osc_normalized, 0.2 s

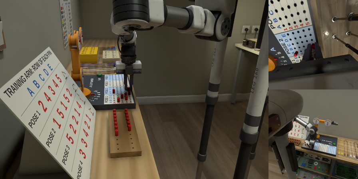R 525 -162 45, 0 -1 -100, -100 0 0, 12. Camera 610 815 430, -11 -92 -37, -99 11 1

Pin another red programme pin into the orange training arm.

[0.000, 0.000, 0.000, 0.000, 0.000, 0.000, 0.64]
